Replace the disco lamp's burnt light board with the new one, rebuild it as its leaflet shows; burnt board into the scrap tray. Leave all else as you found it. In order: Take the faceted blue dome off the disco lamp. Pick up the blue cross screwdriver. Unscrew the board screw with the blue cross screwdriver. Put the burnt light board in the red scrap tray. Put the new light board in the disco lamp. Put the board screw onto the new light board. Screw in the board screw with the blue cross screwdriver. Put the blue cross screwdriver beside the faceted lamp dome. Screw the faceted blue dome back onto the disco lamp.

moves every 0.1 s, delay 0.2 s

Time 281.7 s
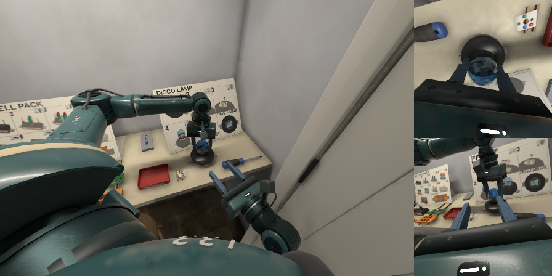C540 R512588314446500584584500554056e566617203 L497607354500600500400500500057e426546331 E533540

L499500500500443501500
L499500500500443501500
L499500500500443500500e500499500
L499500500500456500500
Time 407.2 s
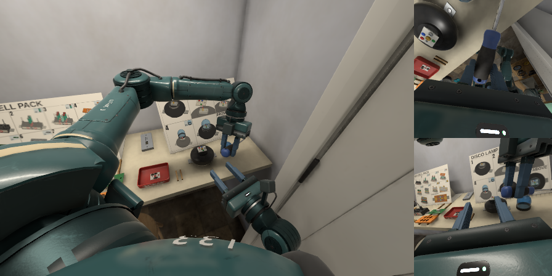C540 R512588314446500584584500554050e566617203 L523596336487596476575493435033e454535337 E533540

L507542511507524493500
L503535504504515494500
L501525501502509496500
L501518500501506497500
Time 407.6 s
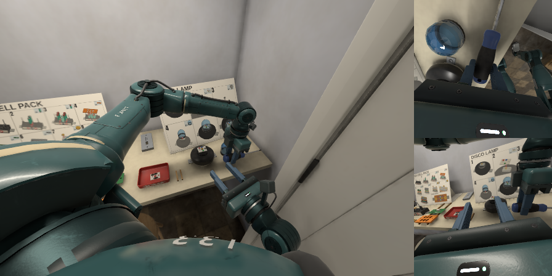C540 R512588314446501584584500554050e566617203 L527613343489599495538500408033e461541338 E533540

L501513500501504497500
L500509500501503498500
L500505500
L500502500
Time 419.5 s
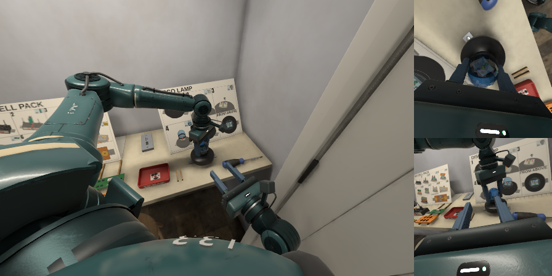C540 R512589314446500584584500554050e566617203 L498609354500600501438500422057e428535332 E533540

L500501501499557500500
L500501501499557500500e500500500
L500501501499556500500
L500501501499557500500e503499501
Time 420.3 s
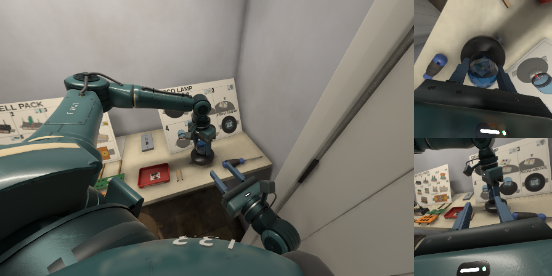C540 R512588314446500584584500554050e566617203 L497609354500600500432500573057e428535332 E533540

L501501501500556500500
L501501501500557500500
L501501501500557500500e503499501
L502501501500557500500
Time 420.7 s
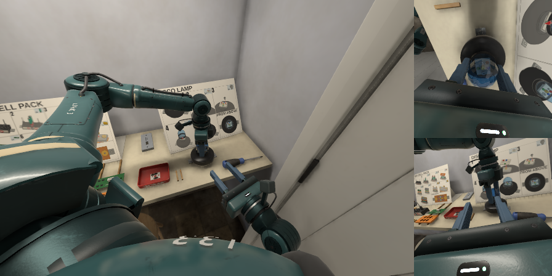C540 R512588314446500584584500554050e566617203 L497609354500600500511500599057e427536332 E533540

L502501500500557500500
L501501500500557500500e503499501
L501501500500557500500
L501501500500557500500
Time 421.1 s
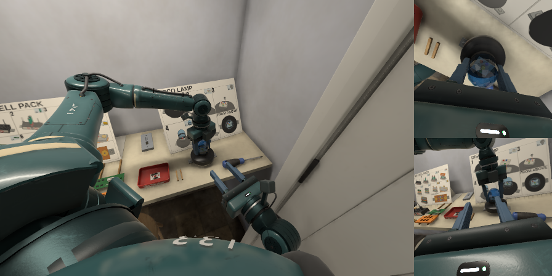C540 R512588314446500584584500554050e566617203 L498609354500600500582500557057e428536332 E533540

L501501500500557500500
L501501500500557500500e500499500
L501501500500557500500
L501501500500553500500
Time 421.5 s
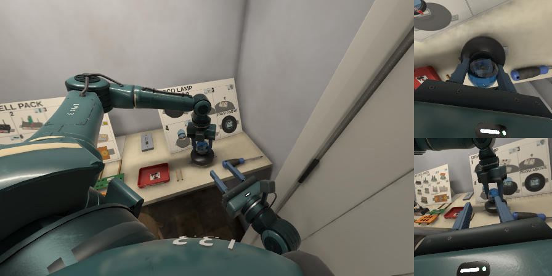C540 R512588314446500584584500554050e566617203 L498609354500600500597500474057e428536332 E533540

L501501500500533500500
hold
L500501500500502500500
hold
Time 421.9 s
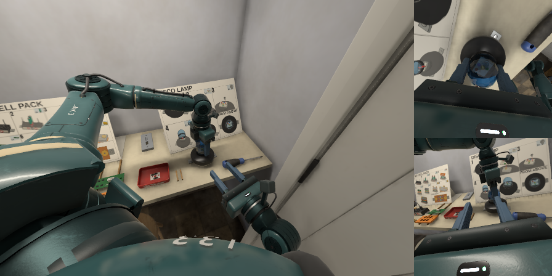C540 R512588314446500584584500554050e566617203 L498609354500600500556500417057e428536332 E533540

hold
L500500500500499500512
L500499500500496500500
L500499500500476500500e500498500
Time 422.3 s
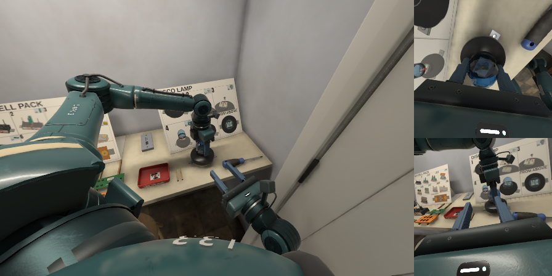C540 R512588314446500584584500554050e566617203 L498609354500600500555500416057e428536332 E533540

L500500500500455500500
L500501500500445500500e500499500
L500501500500443500500
L501499501500443500500e500499500
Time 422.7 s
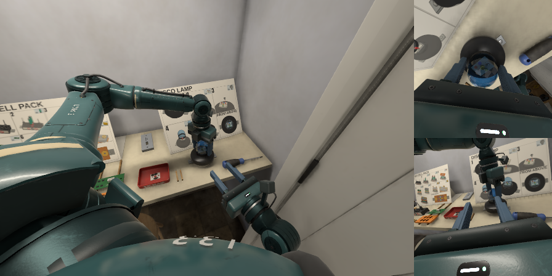C540 R512589314446500584584500554050e566617203 L498609354500600500586500449069e428536332 E533540

L500500500500443501500
L500500500500443501500e500499500
L500500500500444500500
L500500500500444500500e501496500
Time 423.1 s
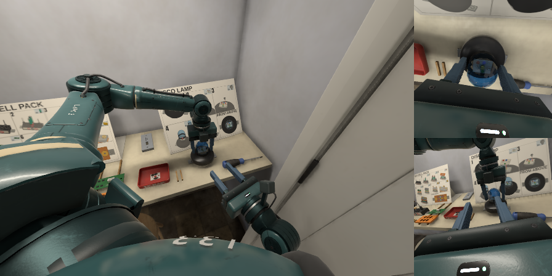C540 R512589314446500584584500554050e566617202 L498609354500600500594500533069e428536332 E533540

L500500500500443501500
L500499500500443500500
L500500500500444500500
L500501500500444500500
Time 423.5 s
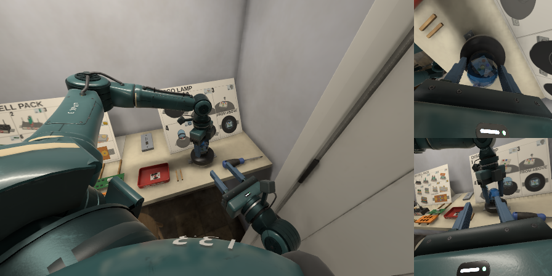C540 R512588314446500584584500554050e566617203 L498609354500600500536500593069e428535332 E533540

L500500500500443501500e500498500
L500500500500443501500
L501500500500443500500
L500500500500443500500e501497500
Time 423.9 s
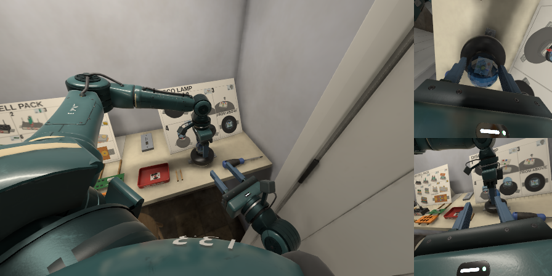C540 R512588314446500584584500554050e566617203 L498609354500600500454500589069e428536332 E533540

L499500500500444500500
L500499500500443500500
L500500500500443500500
L500501500500444501500e500498500
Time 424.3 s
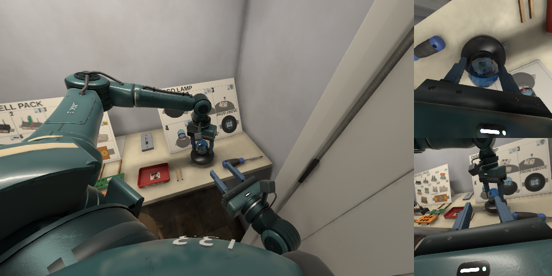C540 R512588314446500584584500554050e566617203 L498609354500600500402500522069e428535332 E533540

L500500500500443501500
L500499500500443500500
L500500500500443500500e500500500
L500501500500444500500
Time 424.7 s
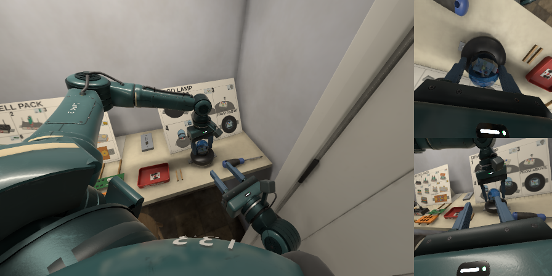C540 R512588314446500584584500554050e566617203 L498609354500600500420500440069e428535332 E533540

L500500500501447500500
L500500500500467500500
L500500500500488500500
hold
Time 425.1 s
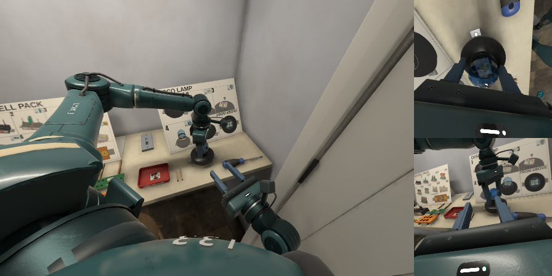C540 R512588314446500584584500554050e566617203 L498609354500600500486500401069e428535332 E533540

hold
L500500500500501500482
hold
hold
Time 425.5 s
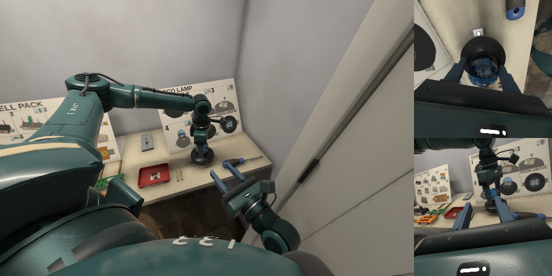C540 R512588314446500584584500554050e566617203 L498609354500600500490500400069e428535332 E533540

hold
L500500501500504500500
L500500501500524500500e501495500
L500500501500545500490
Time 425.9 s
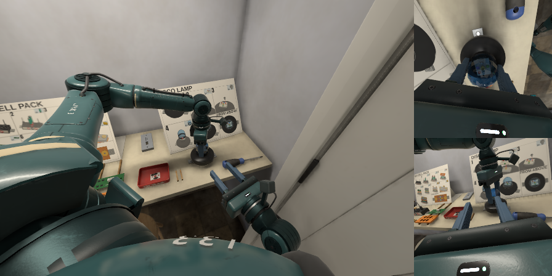C540 R512588314446500584584500554050e566617203 L498609354500600500489500401058e428536332 E533540

L500500501500555500500
L500500501500557500500
L500500501500557500500e500499500
L500500501500558500500
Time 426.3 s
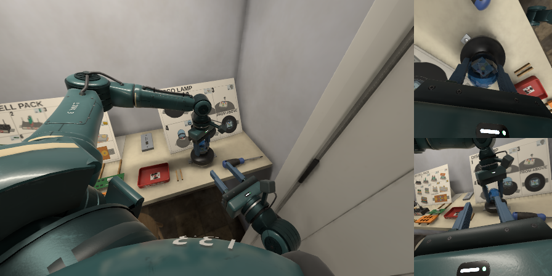C540 R512588314446500584584500554050e566617203 L498609354500600500430500428058e428535332 E533540

L500500501500558500500
L501500501500557499500e500500500
L501500501500557499500
L501500501500558500500
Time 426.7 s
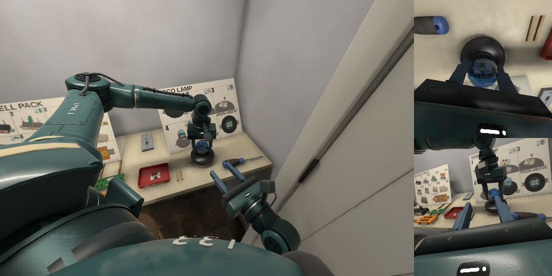C540 R512588314446500584584500554050e566617203 L497609354500600500400500506058e428535332 E533540

L501500501500558499500e500501500
L501500501500557499500
L501500501500557499500
L501500501499558499500e500499500
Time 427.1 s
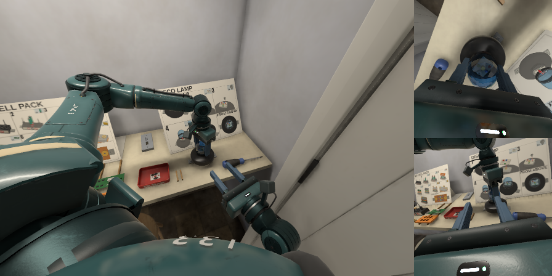C540 R512589314446500584584500554050e566617203 L497609354499600500440499580058e428536332 E533540

L501500501499557499500
L501500500499556499500
L501500500499557500500e500501500
L501500500499558500500
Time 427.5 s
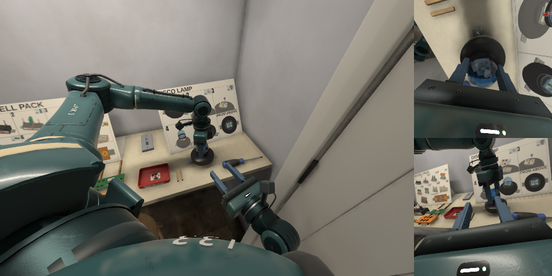C540 R512589314446500584584500554050e566617203 L497610354500600501521499598058e428536332 E533540

L501500500499557500500e503499501
L501500500499557500500
L501500500499557500500
L501500500499557500500e503500501
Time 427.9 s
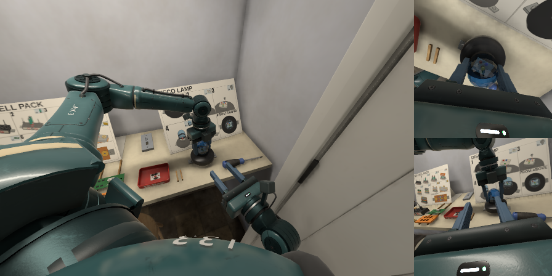C540 R512589314446500584584500554050e566617203 L498610354500600501588499547058e428536332 E533540

L501500500500557501500
L501500500500557500500
L500500500500557500500e500500500
L500500500500553500500
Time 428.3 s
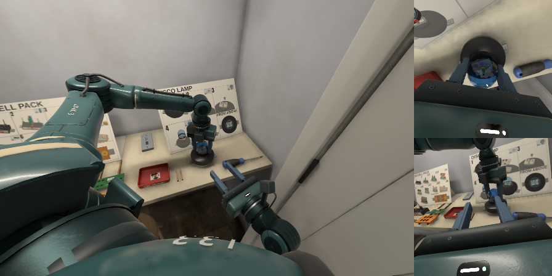C540 R512588314446500584584500554050e566617203 L498609354500600500593500464058e428536332 E533540

L500500500500533500500
hold
hold
L500500500500500500500
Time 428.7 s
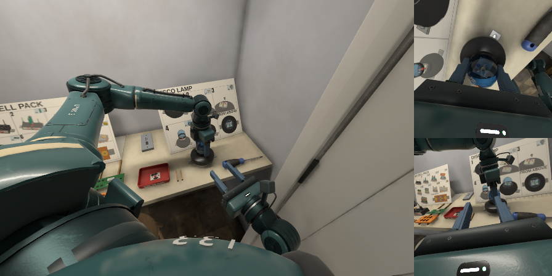C540 R512588314446500584584500554050e566617203 L498609354500600500555500417058e428536332 E533540

hold
L500500500500500500511
hold
L500499500
hold
L500500500500496500500
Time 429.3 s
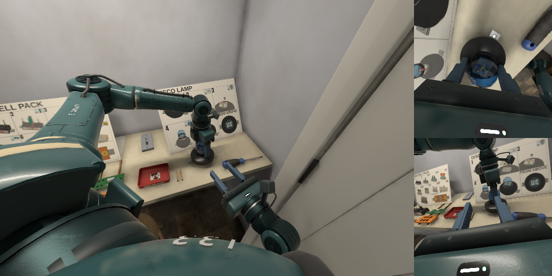C540 R512589314446500584584500554050e566617203 L498609354500600500555500417069e428537332 E533540

L500500500500476500500e501496500
L500501500501454500500
L500500500501445500500
L500500500500443500500
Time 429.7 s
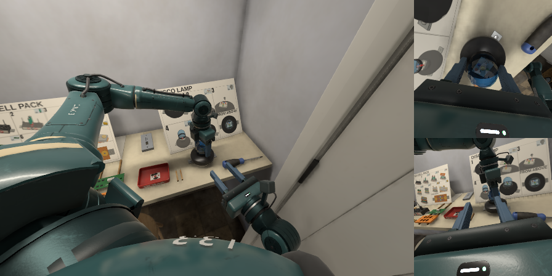C540 R512588314446500584584500554050e566617203 L498609354500600500568500426069e428536332 E533540

L500500500500442500500e500498500
L500500500500442500500
L500500500500443500500
L499501500500443501500
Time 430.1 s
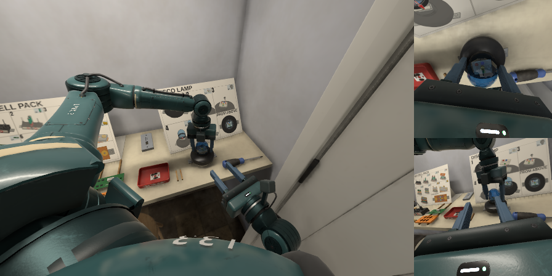C540 R512588314446500584584500554050e566617203 L498609354500600500600500503069e428536332 E533540

L500500500500443500500e500499500
L501500500500447500500
L500500500500467500500
L500500500500488500500
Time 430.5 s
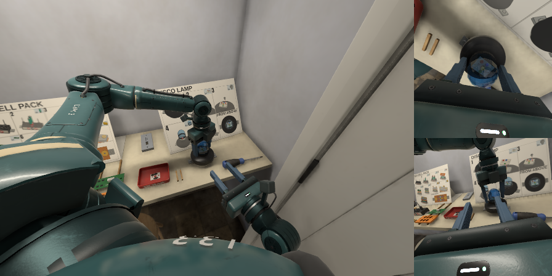C540 R512589314446500584584500554050e566617202 L498610354500600500563500578069e428536332 E533540

hold
hold
L500500500500501500483
hold
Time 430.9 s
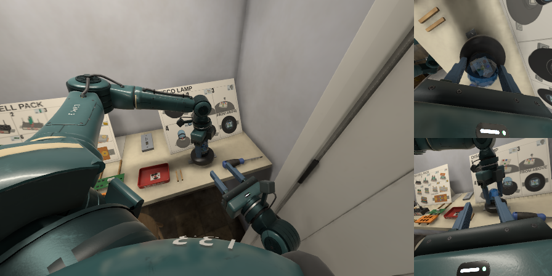C540 R512589314446500584584500554050e566617202 L498610354500600500536500593069e428536332 E533540

hold
hold
L500500501500504500500
L500500501500524500500e501497500
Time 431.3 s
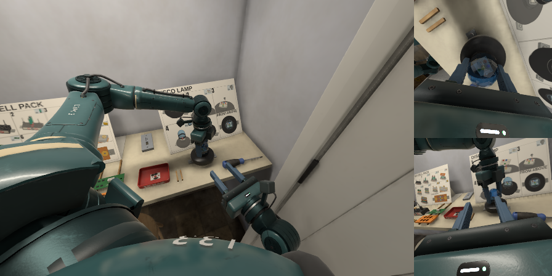C540 R512589314446500584584500554050e566617203 L498610354500600500537500593058e428536332 E533540

L500500501500546500490
L500500501500557500500
L500500501500559500500e500500500
L500500501500559500500
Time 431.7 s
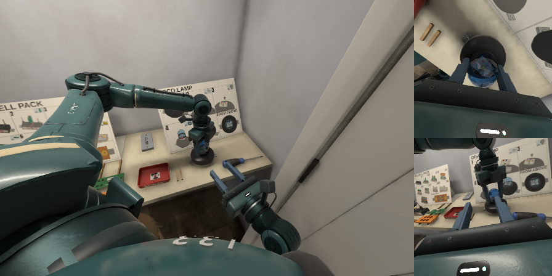C540 R512588314446500584584500554050e566617203 L498609354500600500567500574058e428535332 E533540

L500500501499557500500
L501500501499547500500e500498500
L501500501500538500500
L501500501500529500500
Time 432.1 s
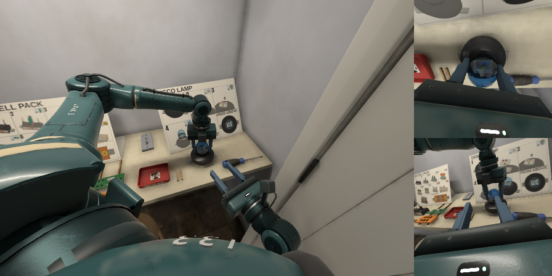C540 R512588314446500584584500554050e566617203 L498609354500600500600500497058e428536332 E533540

L501500500500524500490
L500500500500514499490
L500500499500506500490
hold
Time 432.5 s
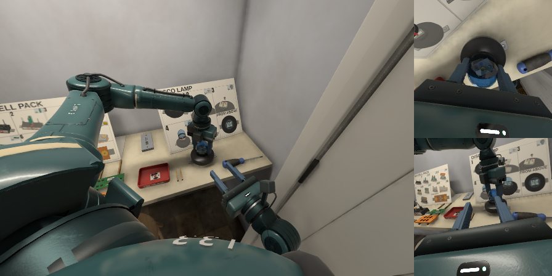C540 R512588314446500584584500554050e566617203 L498609354499600500590501456058e428536332 E533540

hold
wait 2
L500500500500502500518
L500499500
hold
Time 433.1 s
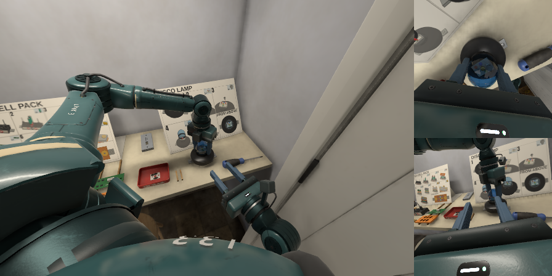C540 R512588314446500584584500554050e566617203 L498609354500600501588500452057e428536332 E533540

L500498500
L500491500
L500482500
L500471500
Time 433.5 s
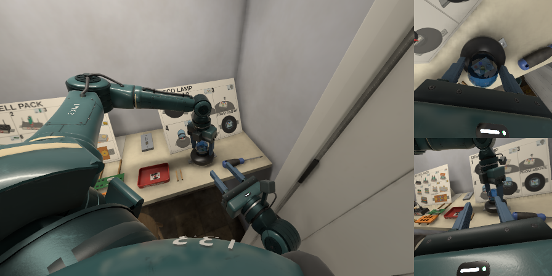C540 R512588314446500584584500554050e566617203 L498609354500600501587500451075e428536332 E533540

L501462500499500500500
L501459500e497484497
L500461500
L500469500
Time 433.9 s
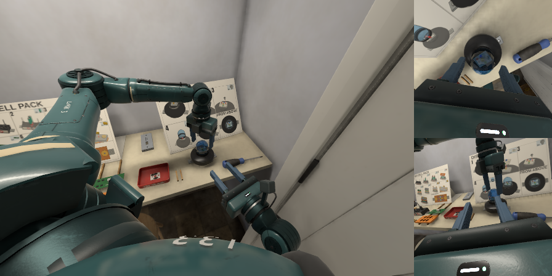C540 R512588314446500584584500554050e566617203 L498597354500600500587500451075e426533331 E533540

L500478500
L500485500
L500489500
L500494500
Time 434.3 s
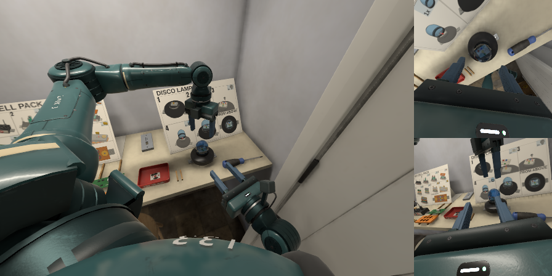C540 R512588314446500584584500554050e566617203 L498583354500600500587500451075e426528330 E533540

hold
hold
hold
hold
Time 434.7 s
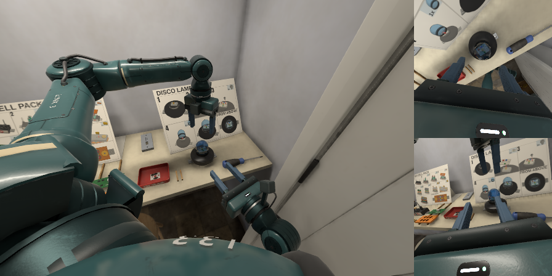C540 R512588314446500584584500554050e566617203 L498580354500600500587500451075e426527330 E533540

hold
hold
hold
hold
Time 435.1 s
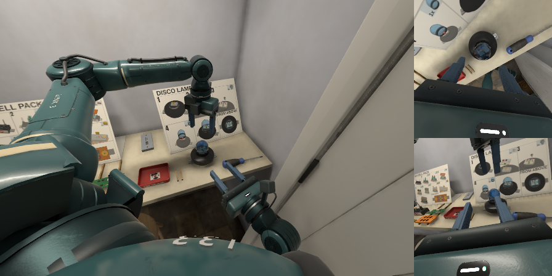C540 R512588314446500584584500554050e566617203 L498580354500600500587500451075e426527330 E533540

hold
hold
hold
hold
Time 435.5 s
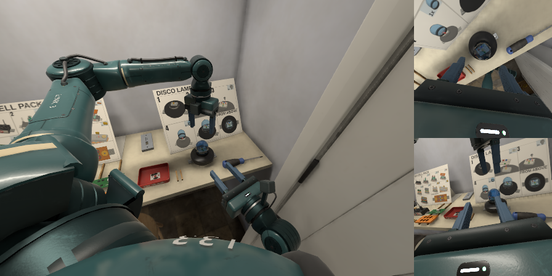C540 R512588314446500584584500554050e566617203 L498580354500600500587500451075e426527330 E533540

done
